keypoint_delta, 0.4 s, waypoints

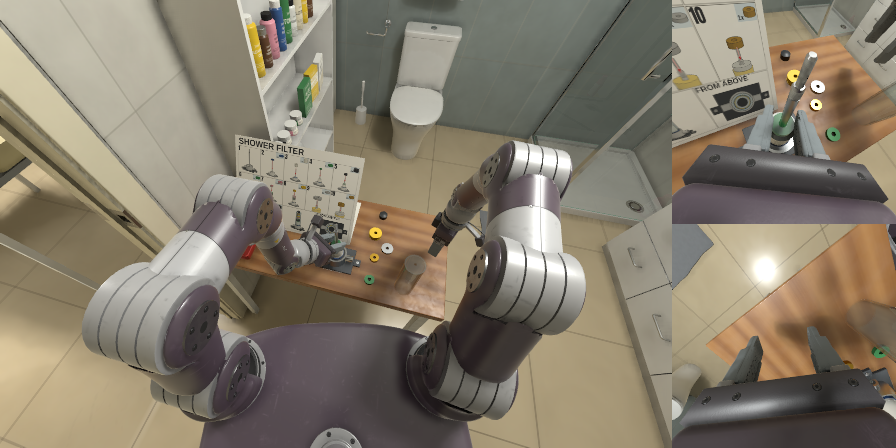R 319 734 419, 0 100 0, -64 0 -77, 64. L 2 715 413, 58 61 54, 68 0 -73, 31. Base. Head 0 56. Camera 825, 0 83 56, 100 0 0

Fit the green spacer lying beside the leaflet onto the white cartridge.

R500500500 L501503500492500507505500493 B500500500 E500500
